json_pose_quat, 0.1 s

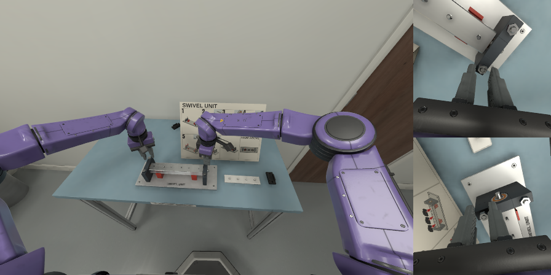R 504 0 963, 0 0 -100, -97 25 0, 23. L 526 279 962, 0 1 -100, -36 93 1, 23. Base. Camera 132 1 1481, 71 1 -71, 1 -100 0
{"right": {"position": [0.504, 0.000, 0.963], "rotation": [0.002, 0.612, -0.791, -0.001], "gripper": 0.023}, "left": {"position": [0.526, 0.279, 0.962], "rotation": [0.000, -0.181, 0.983, 0.003], "gripper": 0.023}, "base": [0.000, 0.000, 0.000]}

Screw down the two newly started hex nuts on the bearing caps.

{"right": {"position": [0.509, 0.002, 0.965], "rotation": [0.002, 0.832, -0.554, 0.000]}, "left": {"position": [0.522, 0.283, 0.965], "rotation": [0.001, -0.486, 0.874, 0.001]}, "base": [0.000, 0.000, 0.001]}
